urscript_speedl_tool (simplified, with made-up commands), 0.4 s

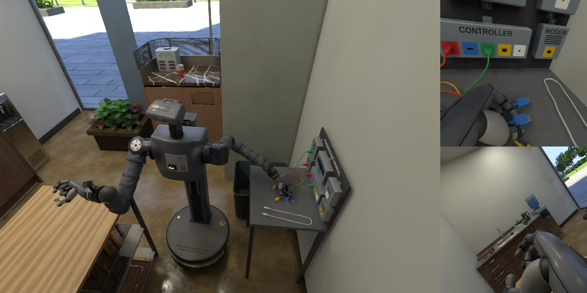R -700 693 558, -86 16 -48, -51 -23 83, 17, tips 17 24 106, 17 69 107, 6 43 74, -10 41 66, -21 39 60. L 377 1128 870, -1 73 -69, -100 1 3, 6, tips 16 -33 125, 15 -66 126, 6 -43 74, -10 -41 66, -21 -39 60. Base. Camera 1142, -2 63 78, 100 3 0

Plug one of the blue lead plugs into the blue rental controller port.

right: speedl(in_tool([0.000, 0.000, 0.000, 0.00, 0.00, 0.00]), a=5)
right: rq_move(209)
right: set_thumb([0.000, 0.000, 0.000])
right: set_index([0.000, 0.000, 0.000])
right: set_middle([0.000, 0.000, 0.000])
right: set_ring([0.000, 0.000, 0.000])
right: set_little([0.000, 0.000, 0.000])
left: speedl(in_tool([0.036, -0.003, -0.043, 0.15, 0.02, -0.15]), a=5)
left: rq_move(255)
left: set_thumb([0.007, -0.048, -0.018])
left: set_index([0.010, 0.045, -0.018])
left: set_middle([0.000, 0.000, -0.014])
left: set_ring([0.000, 0.001, -0.012])
left: set_little([0.000, -0.003, -0.012])
set_base([0.000, 0.000, 0.000])
